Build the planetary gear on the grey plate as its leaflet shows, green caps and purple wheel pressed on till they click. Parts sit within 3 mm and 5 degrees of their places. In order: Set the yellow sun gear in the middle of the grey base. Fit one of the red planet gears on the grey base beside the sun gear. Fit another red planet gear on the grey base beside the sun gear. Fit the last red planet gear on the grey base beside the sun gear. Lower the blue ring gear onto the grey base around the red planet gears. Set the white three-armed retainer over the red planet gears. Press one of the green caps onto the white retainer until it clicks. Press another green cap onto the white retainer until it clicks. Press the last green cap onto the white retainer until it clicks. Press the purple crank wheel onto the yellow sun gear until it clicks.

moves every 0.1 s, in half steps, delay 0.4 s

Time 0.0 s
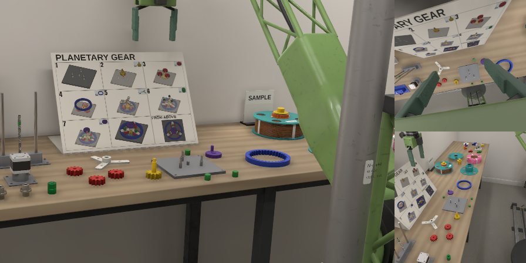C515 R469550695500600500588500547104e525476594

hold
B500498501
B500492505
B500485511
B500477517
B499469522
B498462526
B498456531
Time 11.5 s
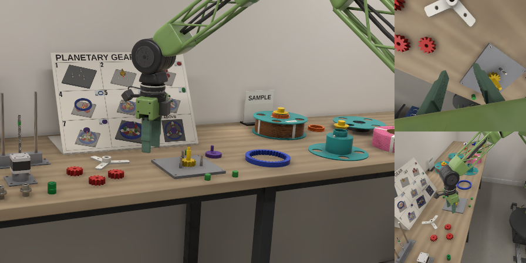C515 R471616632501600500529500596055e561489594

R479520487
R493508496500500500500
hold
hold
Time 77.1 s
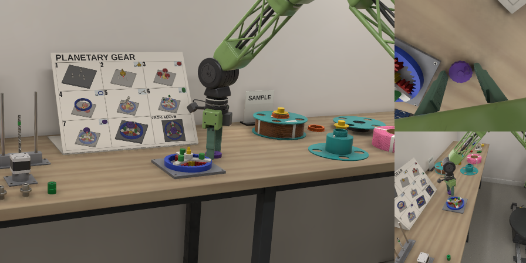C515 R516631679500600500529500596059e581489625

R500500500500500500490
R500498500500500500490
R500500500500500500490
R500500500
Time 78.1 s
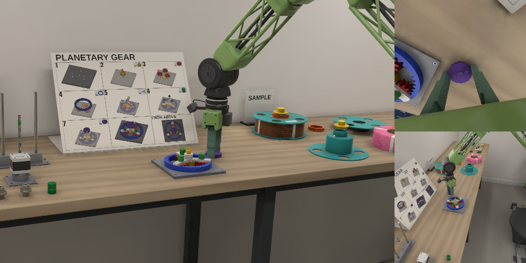C515 R516631679500600500529500596045e581489625

R487434475500532500500
R475442462500552500500
R470454452500562500500
R470472449500566500500
R470484449499566501500
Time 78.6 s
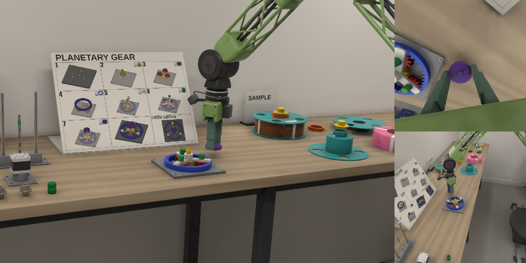C515 R515623677500600500536500593045e583486622

R470484449499566501500
R470484449500566500500
R470488449500566500500
R470486449500566500500
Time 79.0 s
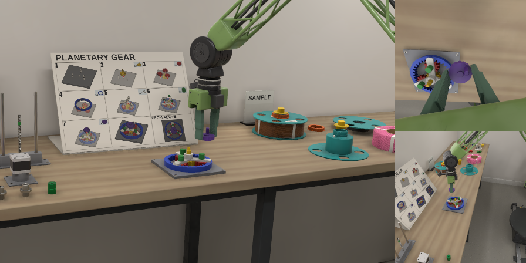C515 R509615667500600500575500566045e583481614

R472492454500564500500
R477510463500550500500
R486524477499532501500
R494522489499516501500
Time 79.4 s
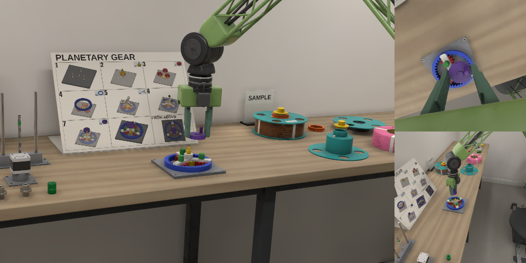C515 R502611656500600500597500522045e580479607

R498510496
hold
R500502500
hold
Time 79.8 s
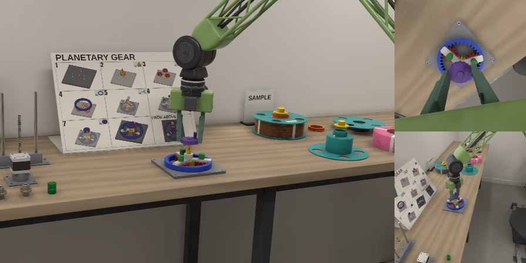C515 R498614649500600500599500490045e577479603

hold
R500502500
R500506500
R500508500
R500508500
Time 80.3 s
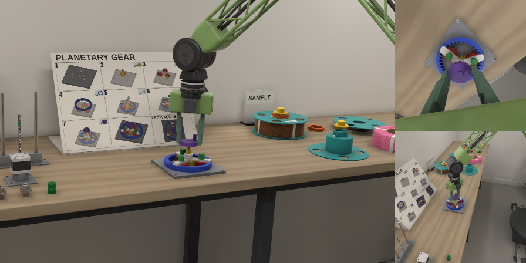C515 R498615649499600500599500489045e576480603

R500508500
R500510500
R500512500
R500510500
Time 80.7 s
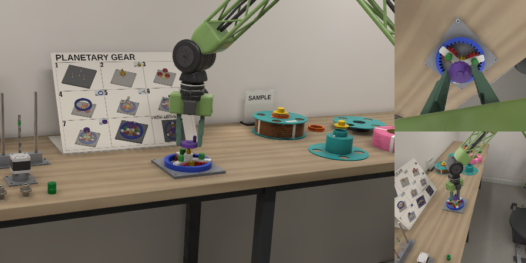C515 R498616649500600500599500489045e576480603

hold
hold
R500510500
R500518500
